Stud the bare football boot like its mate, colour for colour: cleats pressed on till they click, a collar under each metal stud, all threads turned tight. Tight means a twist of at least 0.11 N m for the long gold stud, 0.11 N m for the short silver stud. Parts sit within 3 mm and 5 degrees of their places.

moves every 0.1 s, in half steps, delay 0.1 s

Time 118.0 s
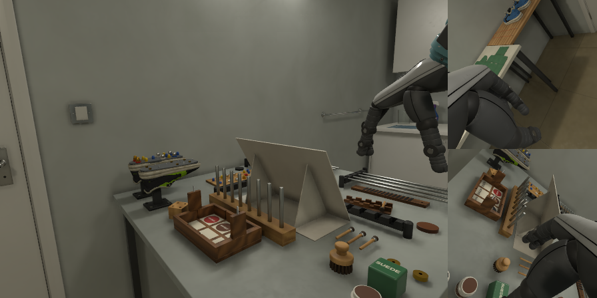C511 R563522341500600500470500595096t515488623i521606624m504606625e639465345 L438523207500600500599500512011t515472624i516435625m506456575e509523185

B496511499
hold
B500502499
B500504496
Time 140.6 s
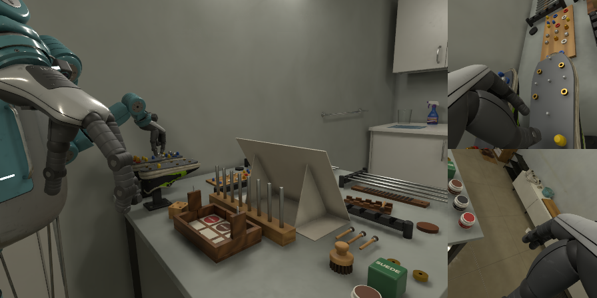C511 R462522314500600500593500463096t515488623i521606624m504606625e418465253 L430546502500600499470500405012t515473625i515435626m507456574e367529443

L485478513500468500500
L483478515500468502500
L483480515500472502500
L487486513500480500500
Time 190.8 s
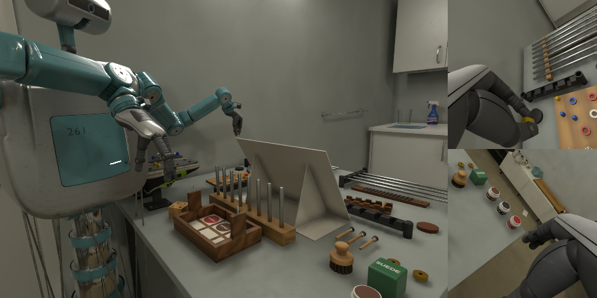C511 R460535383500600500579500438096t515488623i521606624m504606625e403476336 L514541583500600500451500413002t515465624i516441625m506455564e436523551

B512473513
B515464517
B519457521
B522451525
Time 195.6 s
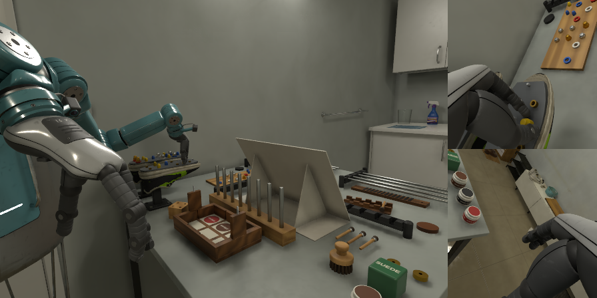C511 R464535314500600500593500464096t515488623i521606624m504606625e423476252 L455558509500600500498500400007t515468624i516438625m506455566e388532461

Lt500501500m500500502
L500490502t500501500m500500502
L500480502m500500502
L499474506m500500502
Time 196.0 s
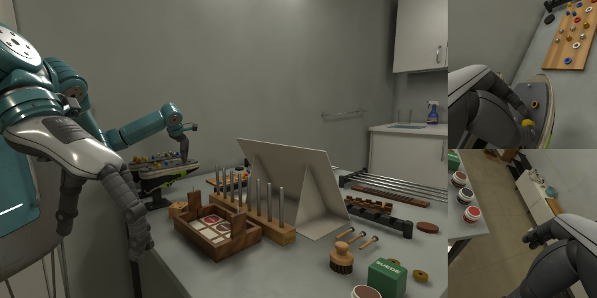C511 R464535314500600500593500464096t515488623i521606624m504606625e423476252 L455557509500600500498500400008t515470624i515436625m507456570e388531461

L497478512m500500502
L496486520m500500502
L496494522
L497498514m500500502
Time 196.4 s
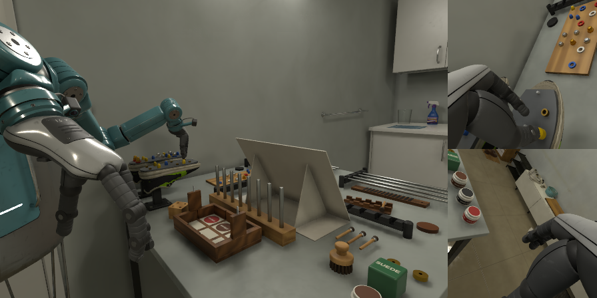C511 R464535314500600500593500464096t515488623i521606624m504606625e423476252 L454553512500600500498500400009t515470624i515436625m507456573e389530463

hold
L500500500
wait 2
L500504500
L500510500
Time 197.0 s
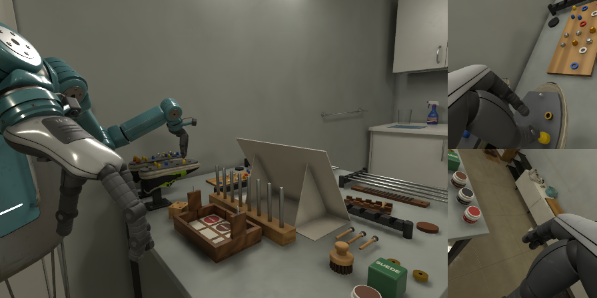C511 R464535314500600500593500464096t515488623i521606624m504606625e423476252 L454553513500600500498500400009t515470624i515436625m507456574e389529463

L500516500
L498518500
L494524500
L494532502
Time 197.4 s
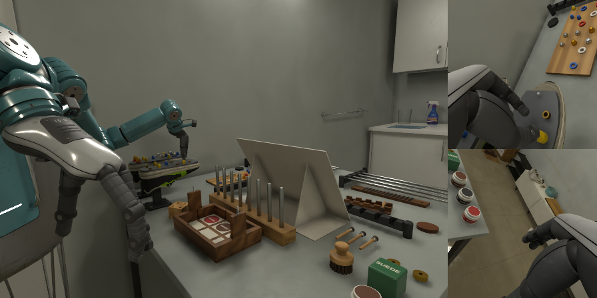C511 R464535314500600500593500464096t515488623i521606624m504606625e423476252 L454554513501600501497501400008t515469624i515436625m507456574e389530462

L492536503t500502501
L492538503
hold
L494538504t499503502
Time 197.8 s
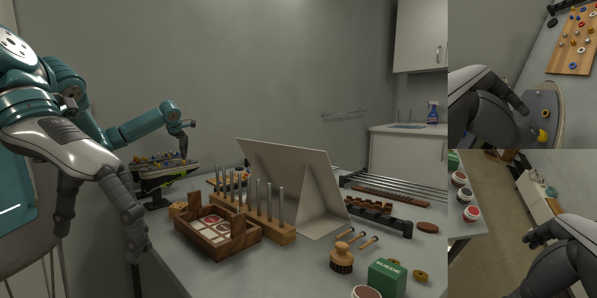C511 R464535313500600500593500464096t515488623i521606624m504606625e423476252 L454554513502600500497500400007t516468623i515436625m507456574e388531462

Lt499504502
hold
Lt499505502
L494530504
L498516504
L500504504t498506502e499492506
L500494502
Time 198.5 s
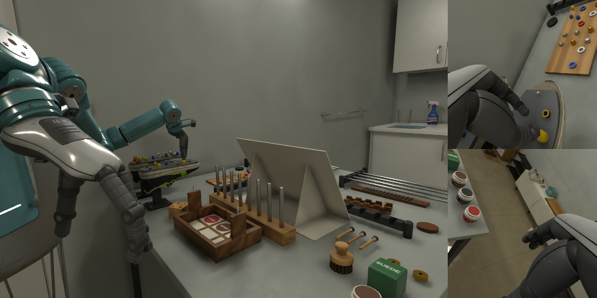C511 R464535314500600500593500464096t515488623i521606624m504606625e423476252 L454554513501600499497500400008t516469624i515436625m507456574e389530462

L500482500500502502500t499506501i500498500
L504468504502506500500t500503500
L511458511502512500500t501499499
L514452519500520500500t501497499
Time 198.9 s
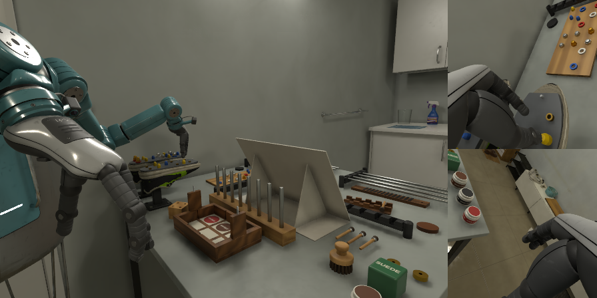C511 R464535314500600500593500464096t515488623i521606624m504606625e423476252 L454551514500600500496500400015t514475626i515435625m507456574e389528464

L516454523500524500500
L516462521500520500500
L513474515500512500500
L507488507500506500500
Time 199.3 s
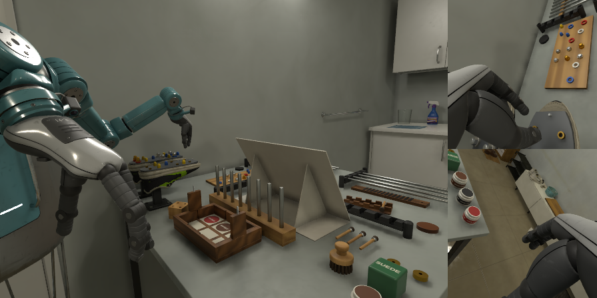C511 R464535314500600500593500464096t515488623i521606624m504606625e423476252 L457542518500600500481500402012t515473625i515435625m507456574e392524467

hold
hold
hold
hold
B499502499
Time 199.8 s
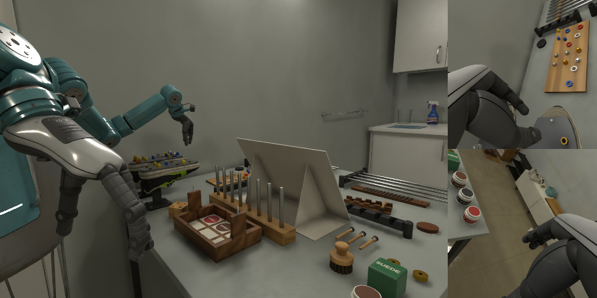C511 R464535314500600500593500464096t515488623i521606624m504606625e423476252 L458540519500600500479500402012t515473625i515435625m507456574e392523468

B497508496
B493517492
B489527488
B486536484
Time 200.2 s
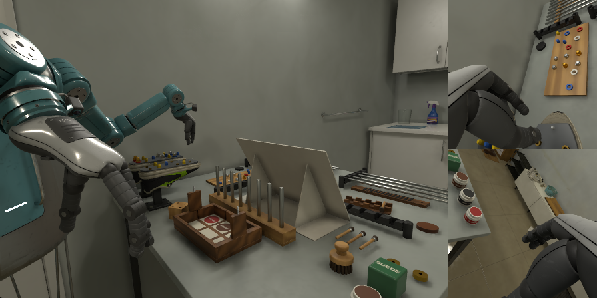C511 R464535317500600500593500463096t515488623i521606624m504606625e422476255 L461540522500600500477500403012t515473625i515435625m507456574e394523472

B483543481
B481550478
B479555476
B478559474
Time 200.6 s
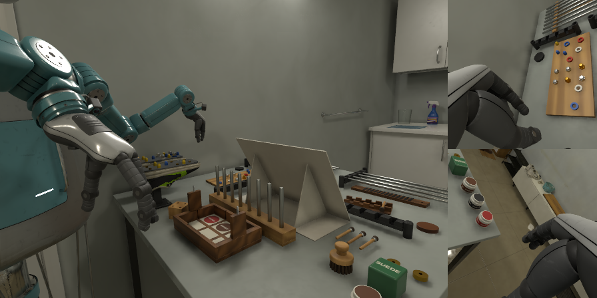C511 R461535333500600500590500457096t515488623i521606624m504606625e417476272 L471540538500600500471500404012t515473625i515435625m507456574e400523490

B477561472
B476563472
B476563472
B477562472
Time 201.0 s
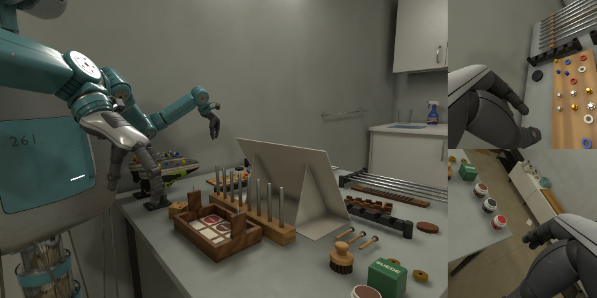C511 R460535355500600500586500450096t515488623i521606624m504606625e410476297 L487540558500600500463500407012t515473625i515435625m507456574e412523515

B478558473
B480554476
B482549479
L500500498 B484542481
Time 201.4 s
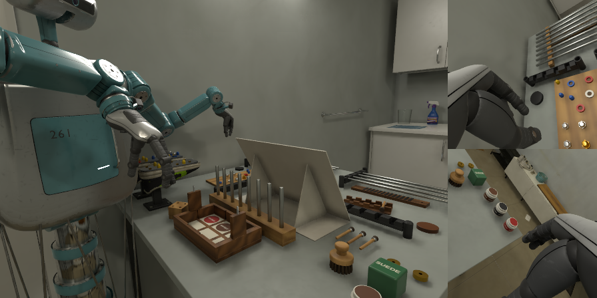C511 R461535375500600500582500443096t515488623i521606624m504606625e406476322 L504540575500600499456500410012t515473625i515435625m507456574e426523539

B486534484
B489526488
B493518492
hold
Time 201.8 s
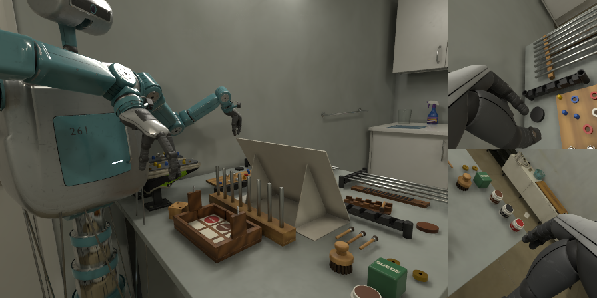C511 R462535386500600500580500439096t515488623i521606624m504606625e405476337 L514540584500600499452499412012t515472625i515435625m507456574e435523553

hold
hold
hold
hold
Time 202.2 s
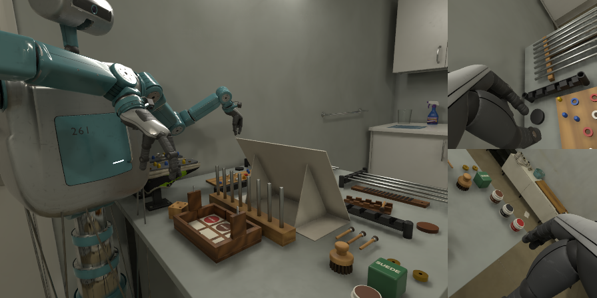C511 R462535386500600500579500439096t515488623i521606624m504606625e405476339 L514540584500600500452500412012t515472625i515435625m507456574e437523554

hold
hold
L508518503500502500500
L519540510500508500500
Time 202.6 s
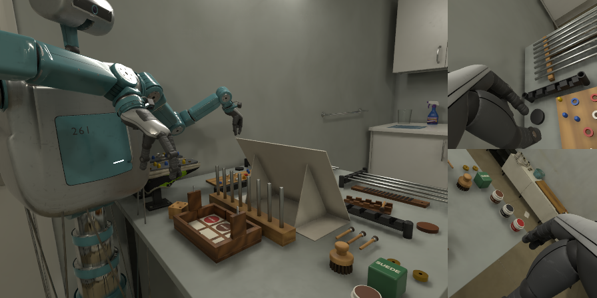C511 R462535386500600500579500439096t515488623i521606624m504606625e405476339 L514540584500600500452500412012t515472625i515435625m507456574e437523554

L525566516500518500500
L525582516500528500500
L525594516500534500500
L527600516502536498500
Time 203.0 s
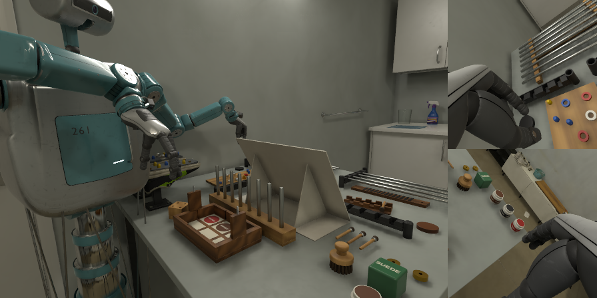C511 R462535386500600500579500439096t515488623i521606624m504606625e405476339 L520555587499600499439499420012t515472625i515435625m507456574e436525553

L527604516502538498500
L528602518502538498500
L527594516500534498500
L525584514500530500500
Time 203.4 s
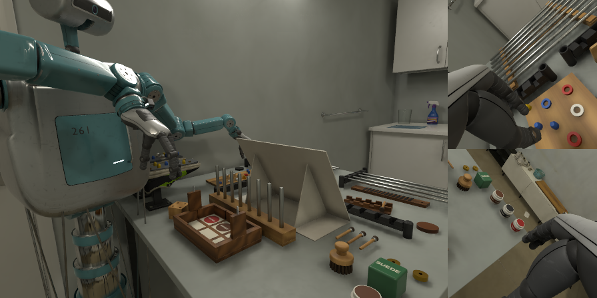C511 R462535386500600500579500439096t515488623i521606624m504606625e405476339 L525576591500600500421500439012t515472625i515435625m507456574e437528551

L523568514502520500500
L519548512502510498500
L511526507
L504508504
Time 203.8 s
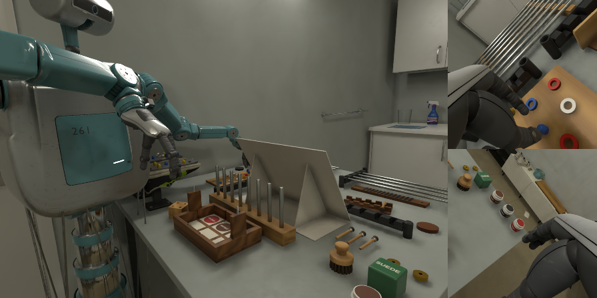C511 R462535386500600500579500439096t515488623i521606624m504606625e405476339 L530589594500600500414500449012t515472625i515435625m507456574e445529549

hold
L500500500
hold
L498502498
L494504497
L492508499
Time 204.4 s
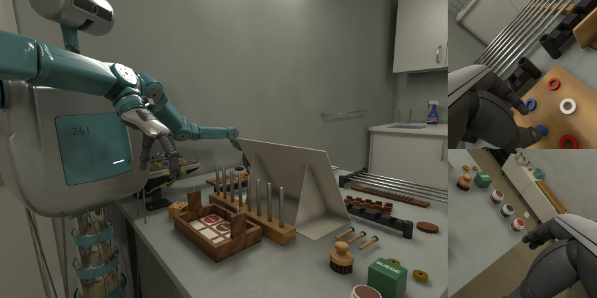C511 R462535386500600500579500439096t515488623i521606624m504606625e405476339 L530589594500600500414500449012t515472625i515435625m507456574e446529548

L496514498
L500520498
L502522500
L500520500
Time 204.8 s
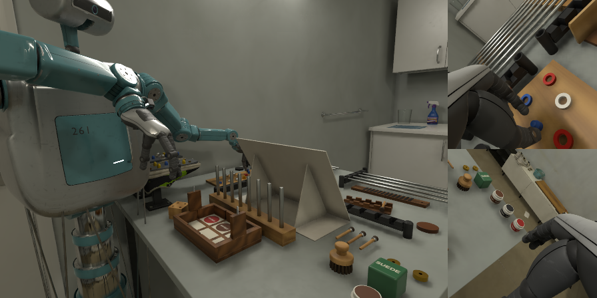C511 R462535386500600500579500439096t515488623i521606624m504606625e405476339 L529593593500600500414500449012t515472625i515435625m507456574e446530548

L500514500
L500512500
L500508500
L500506500
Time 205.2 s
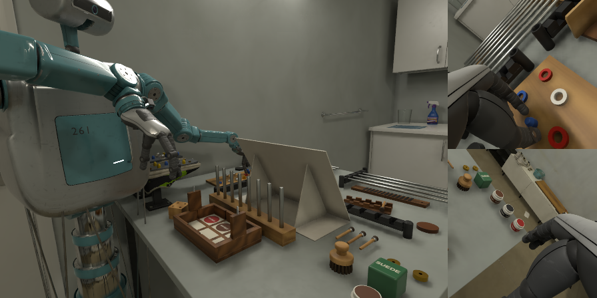C511 R462535386500600500579500439096t515488623i521606624m504606625e405476339 L529596593500600500414500449012t515472625i515435625m507456574e447531547

hold
hold
Lt500496499i500501500
Lt500494500i500503501
hold
